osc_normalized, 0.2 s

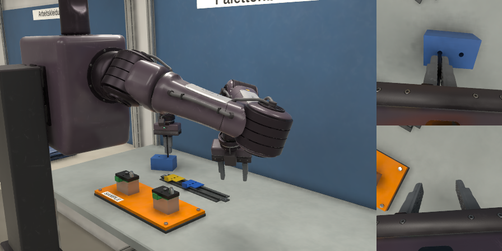R 443 -154 169, 31 25 -92, 63 -78 0, 55. L 608 428 82, 0 0 -100, -58 81 0, 5. Base. Camera -362 -1002 605, 59 78 -23, 79 -61 -3

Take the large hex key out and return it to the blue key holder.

[0.000, 0.000, 0.000, 0.000, 0.000, 0.000, 0.00, -0.004, 0.002, -0.031, 0.000, 0.000, 0.000, 1.00, 0.000, 0.000, 0.000]
